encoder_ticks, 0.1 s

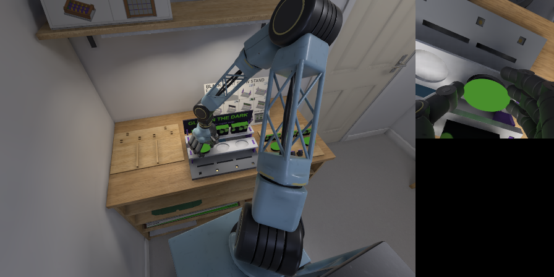R joints 39 43 39 124 -50 32 -61, 583 -49 968, -1 2 -100, -16 99 3, 65, tips 0 -43 175, 30 32 177, 0 45 178, -30 47 178. Torso joints 634. Base. Camera 11 173 1781, 59 -25 -77, -38 -92 0
2488,2532,2496,3456,1476,2413,1358,65,0,-43,175,30,32,177,0,45,178,-30,47,178,634,0,0,2048

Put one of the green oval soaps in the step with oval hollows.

2484,2535,2491,3456,1471,2409,1362,50,0,-27,172,30,32,177,0,31,176,-30,31,176,634,0,0,2048
